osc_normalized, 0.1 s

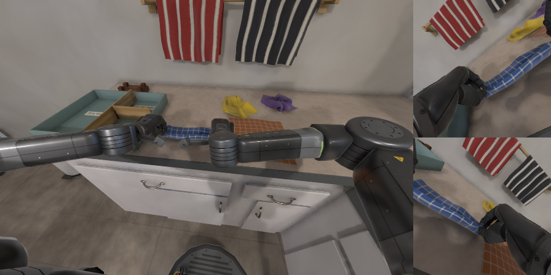R 488 32 47, 43 4 -90, 90 6 43, 0, tips 16 48 121, 19 60 125, 4 59 125, -12 54 122, -28 56 109. L 483 250 47, 42 -2 -91, -91 4 -42, 0, tips 17 -47 121, 21 -60 126, 4 -53 123, -12 -51 122, -27 -53 109. Base. Head 8 42. Camera 94 14 425, 71 10 -70, 14 -99 0

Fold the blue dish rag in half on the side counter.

[-0.040, 0.001, -0.035, 0.000, 0.000, 0.000, 1.00, 0.000, 0.000, 0.000, 0.000, 0.000, 0.000, 0.000, 0.000, 0.000, 0.000, 0.000, 0.000, 0.000, 0.000, 0.000, -0.040, -0.003, -0.035, 0.000, 0.000, 0.000, 1.00, 0.000, 0.000, 0.000, 0.000, 0.000, 0.000, 0.000, 0.000, 0.000, 0.000, 0.000, 0.000, 0.000, 0.000, 0.000, 0.000, 0.000, 0.000, 0.000, 0.000]
